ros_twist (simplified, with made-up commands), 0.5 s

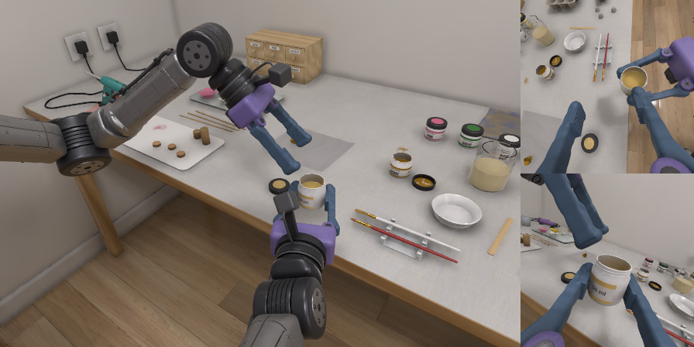R 583 298 112, 38 93 0, 93 -38 0, 38. L 568 353 164, 59 -30 -75, -47 -88 -1, 67. Camera 453 -128 490, 9 79 -60, 99 -15 -5

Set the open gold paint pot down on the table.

right_twist: {linear: {x: 0.000, y: 0.000, z: 0.000}, angular: {x: 0.00, y: 0.00, z: 0.00}}
right_gripper: {position: 0.028}
left_twist: {linear: {x: 0.019, y: -0.108, z: -0.030}, angular: {x: -0.14, y: -0.25, z: 0.19}}
left_gripper: {position: 0.067}
